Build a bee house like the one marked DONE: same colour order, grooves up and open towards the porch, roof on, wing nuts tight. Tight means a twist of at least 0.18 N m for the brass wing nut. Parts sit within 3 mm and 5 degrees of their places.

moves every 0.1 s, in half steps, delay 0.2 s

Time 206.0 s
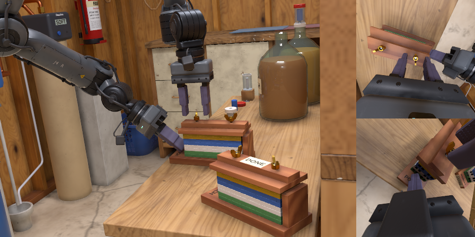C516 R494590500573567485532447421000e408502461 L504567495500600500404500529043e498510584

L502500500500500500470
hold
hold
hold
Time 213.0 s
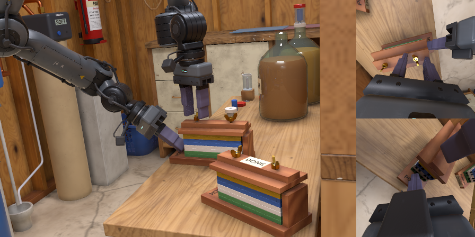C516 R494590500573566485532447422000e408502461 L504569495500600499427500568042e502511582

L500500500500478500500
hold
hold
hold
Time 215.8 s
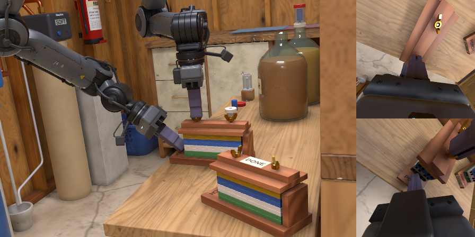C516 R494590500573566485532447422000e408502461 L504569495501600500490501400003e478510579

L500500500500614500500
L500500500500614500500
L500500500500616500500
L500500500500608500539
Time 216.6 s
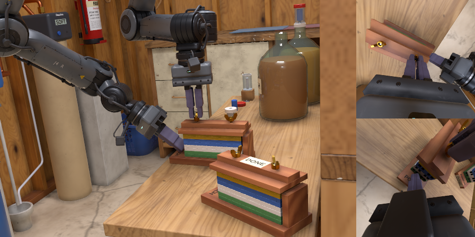C516 R494590500573566485532447422000e408502461 L504569495500600499401500515017e469511567

hold
L500500502500492500500
L500500502500450500500
L500500500500406500500
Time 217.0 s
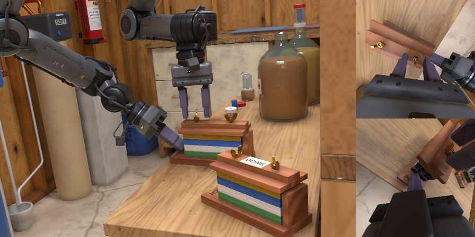C516 R494590500573566485532447422000e408502461 L504569495500600499401500515042e469511567

L502500500500386500500
L502500500500384500500
L500500502500384500500
L500500502500384500500
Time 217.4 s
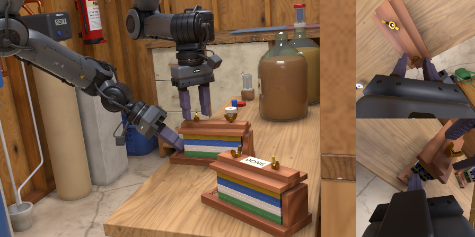C516 R494590500573566485532447422000e408502461 L504569495501600500410500457042e472511572

L500500500500382500500
L500500500500384500500
L500500500500384500500
L500500500500384500500
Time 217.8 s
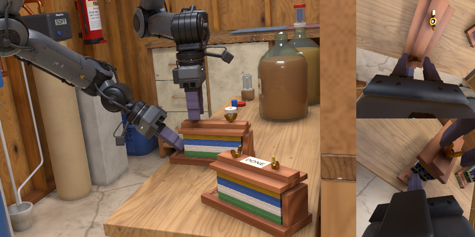C516 R494590500573566485532447422000e408502461 L504569495500600500489501401042e477511577

L500500502500384500500
L500500502500384500500
L500500502500384500500
L500500500500384500500
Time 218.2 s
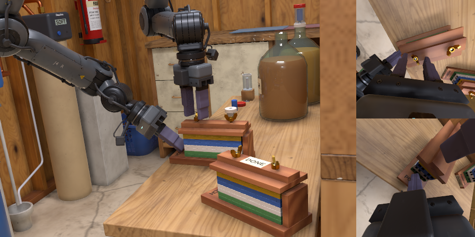C516 R494590500573566485532447422000e408502461 L504569495500600501571501429042e481510581

L500500500500384500500
L500498500500384500500
L500500500500384500500
L502500500500384500500
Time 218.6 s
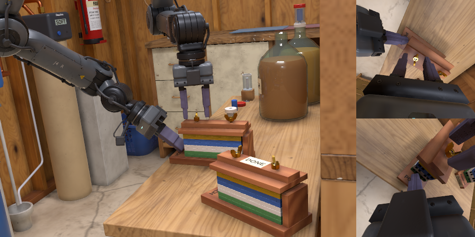C516 R494590500573566485532447422000e408502461 L504569495499600500600501500042e486510584

L500500500502384500500
L500500500500384500500
L500500500500384500500
L500500502500384500500
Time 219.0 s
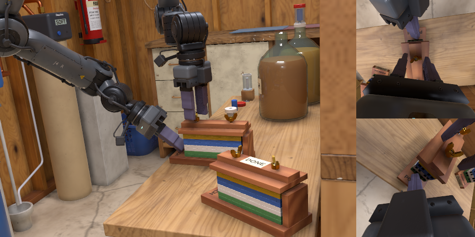C516 R494590500573566485532447422000e408502461 L504569495500600500553500585042e492510584

L500500500500384500500
L500500500500384500500
L500500500500384500500
L500500502500384500474
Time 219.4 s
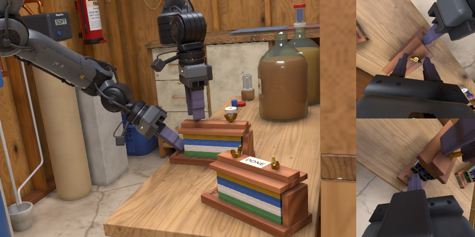C516 R494590500573566485532447422000e408502461 L504569495500600499467501595042e498510583

L500500502500384500500
L500500500500392500460e534504480
L500500500500432500460
L502500500500478500460
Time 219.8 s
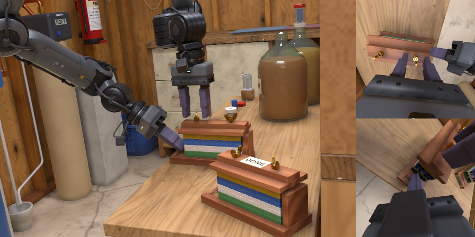C516 R494590500573566485532447422000e408502461 L504569495500600499406501534042e505511581

L500500502500498500471
L500500500
hold
hold
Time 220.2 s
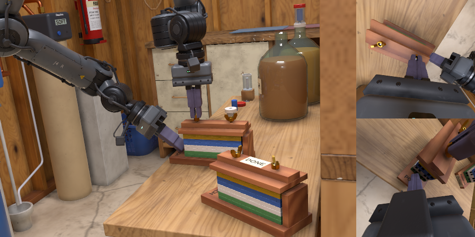C516 R494590500573566485532447422000e408502461 L504569495500600499401500515004e508511579

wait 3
L500500500500550500500
L500500500500600500500
L500500500500616500500
L500500500500616500500
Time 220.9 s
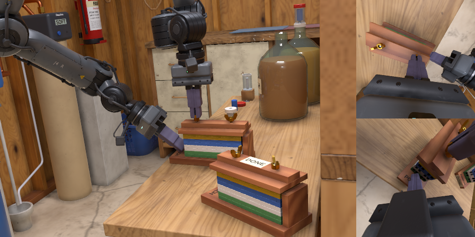C516 R494590500573566485532447422000e408502461 L504569495500600499405500530003e506511580

L500500500500616500500
L502500500500616500500
L502500500500616500500
L502500500500616500500
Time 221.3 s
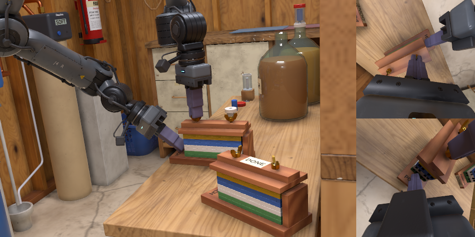C516 R494590500573566485532447422000e408502461 L504569495499600499454500589003e499510583

L502500500500616500500
L501500498500616500500
L501500498500616500500
L501500498498616500500
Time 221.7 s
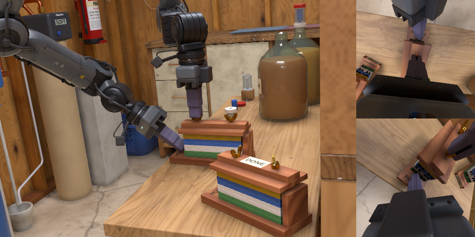C516 R494590500574566485532447422000e408502461 L504569495499600500550500586003e493510584

L501500498498618500500
L500500498500618500500
L500500498500616500500
L500500498500616500500
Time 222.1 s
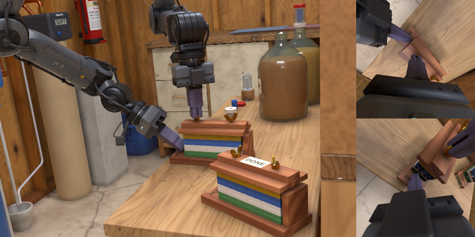C516 R494590500573566485532447422000e408502461 L504569495499600501597501526003e487510584

L500500498500616500500
L500500498500616500500
L500500498500616500500
L500500498500616500500
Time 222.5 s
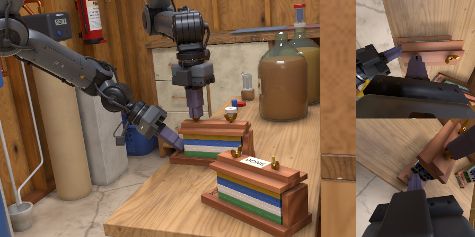C516 R494590500573566485532447422000e408502461 L504569495500600501573500432003e483510582

L500500498500616500500
L500500498500616500500
L500500498500616500500
L500500500500618500500e479502478
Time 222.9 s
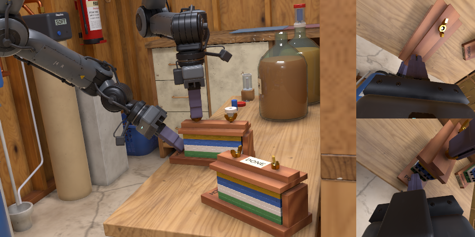C516 R494590500573566485532447422000e408502461 L504569495501600500492500400003e478511578

L500500500500618500500
L500500500500616500500
L500500500500616500500
L500500500500608500539
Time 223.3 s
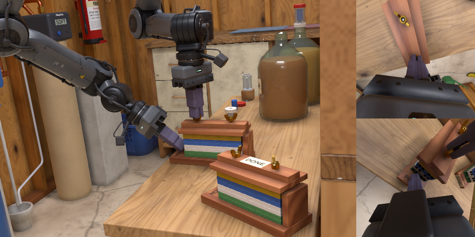C516 R494590500573566485532447422000e408502461 L504569495501600500424500435003e473511573

L500500500500566500500
L500500500500522500500
hold
hold
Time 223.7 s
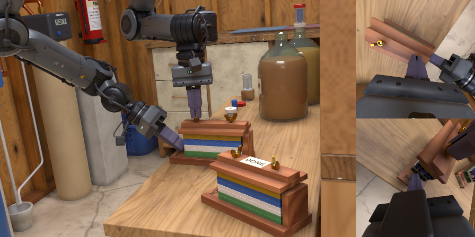C516 R494590500573566485532447422000e408502461 L504569495500600499401500514003e469511567

hold
L500500500500492500500
L502500500500450500500
L502500501500406500500
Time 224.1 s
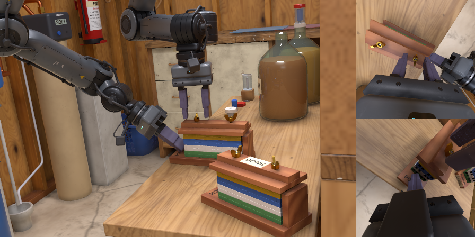C516 R494590500573566485532447422000e408502461 L504569495500600499401500515042e469511567

L500500502500388500500
L500500502500384500500
L500500500500382500500
L500500500500382500500
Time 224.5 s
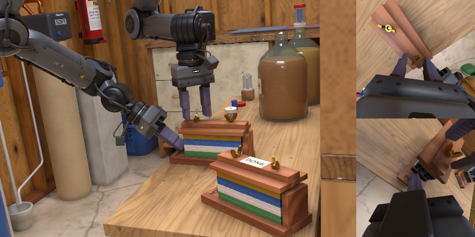C516 R494590500573566485532447422000e408502461 L504569495501600500410500457042e472511572

L500500500500384500500
L500500502500384500500
L500500502500384500500
L500500500500384500500
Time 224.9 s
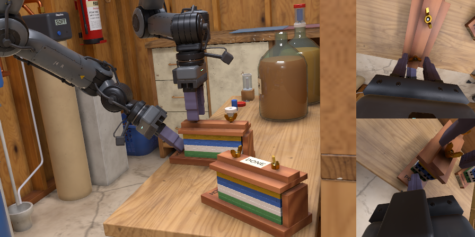C516 R494590500573566485532447422000e408502461 L504569495500600500478501403042e477511577

L500500500500384500500
L500500500500384500500
L500500502500384500500
L500500500500384500500
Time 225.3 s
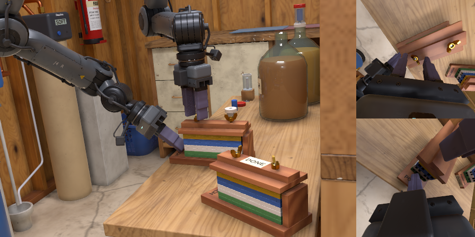C516 R494590500573566485532447422000e408502461 L504569495500600501562501422042e481510581

L500500500500384500500
L500500500500384500500
L500500502500384500500
L502500500500384500500
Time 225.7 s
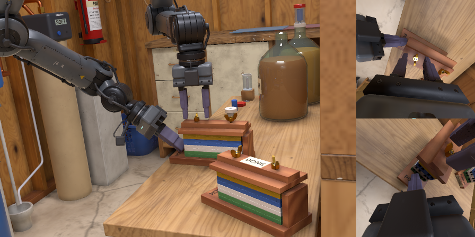C516 R494590500573566485532447422000e408502461 L504569495499600500600501500042e486510584

L500500500500384500500
L500500500500384500500
L500500500500384500500
L500500500500384500500
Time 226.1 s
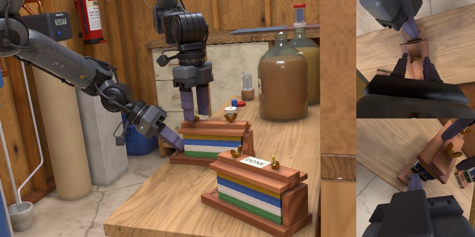C516 R494590500573566485532447422000e408502461 L504569495499600500562501578042e492510584

L500500502500384500500
L500500502500384500500
L500500500500384500500
L500500500500384502474
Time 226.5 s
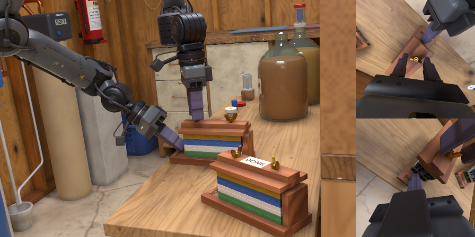C516 R494590500573566485532447422000e408502461 L504569495500600499489501599042e498510583

L500500500500384502500
L500500500500392500460e540504478
L502500500500434500460
L502500500502478500466
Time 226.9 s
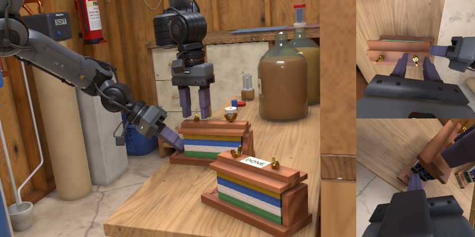C516 R494590500573566485532447422000e408502461 L504569495500600499415500553042e504511580

L499500502
hold
L500500502
hold
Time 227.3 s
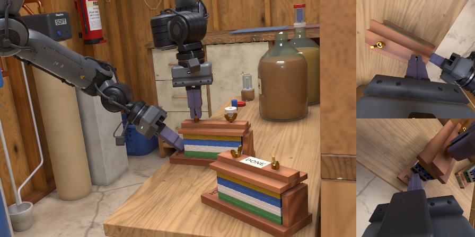C516 R494590500573566485532447422000e408502461 L504569495500600500401500515003e509511578

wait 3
L501500504500500500500
hold
hold
L501500504500546500500
L501500504500594500500
L501500504500610500500
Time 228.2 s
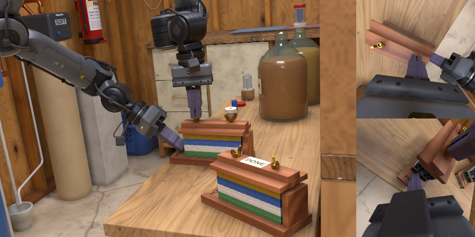C516 R494590500573566485532447422000e408502461 L504569495500600500401500515003e508511578

L503500503500610500500
L503500503500610500500
L503500503500612500500
L502500501500612500500
